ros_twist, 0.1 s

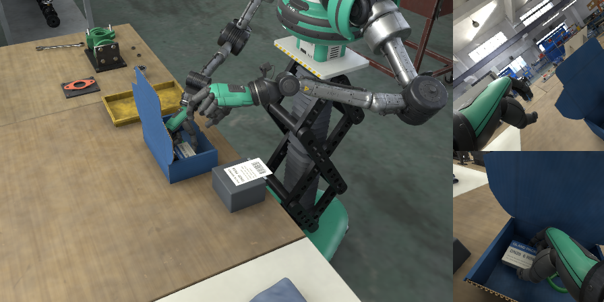R 511 71 41, 0 45 -90, 100 -2 0, 34, tips 16 11 124, 15 75 126, 6 45 62, -10 43 56, -22 42 51. L 526 251 282, 57 -21 -79, -74 27 -61, 34, tips 15 -23 124, 24 -71 125, 7 -71 125, -10 -40 66, -21 -40 60. Base. Camera 884 1063 893, -36 -69 -63, -89 46 0

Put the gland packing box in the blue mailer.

right_twist: {linear: {x: 0.001, y: 0.001, z: -0.025}, angular: {x: 0.00, y: 0.00, z: 0.00}}
right_gripper: {position: 0.019}
right_thumb: {thumb_x: 0.000, thumb_y: 0.000, thumb_z: 0.000}
right_index: {index_x: 0.000, index_y: 0.000, index_z: 0.000}
right_middle: {middle_x: 0.000, middle_y: 0.000, middle_z: 0.000}
right_ring: {ring_x: 0.000, ring_y: 0.000, ring_z: 0.000}
right_little: {little_x: 0.000, little_y: 0.000, little_z: 0.000}
left_twist: {linear: {x: 0.000, y: 0.000, z: 0.000}, angular: {x: 0.00, y: 0.00, z: 0.00}}
left_gripper: {position: 0.034}
left_thumb: {thumb_x: 0.000, thumb_y: 0.000, thumb_z: 0.000}
left_index: {index_x: 0.000, index_y: 0.000, index_z: 0.000}
left_middle: {middle_x: 0.000, middle_y: 0.000, middle_z: 0.000}
left_ring: {ring_x: 0.000, ring_y: 0.000, ring_z: 0.000}
left_little: {little_x: 0.000, little_y: 0.000, little_z: 0.000}
cmd_vel: {linear: {x: 0.000, y: 0.000}, angular: {z: 0.00}}
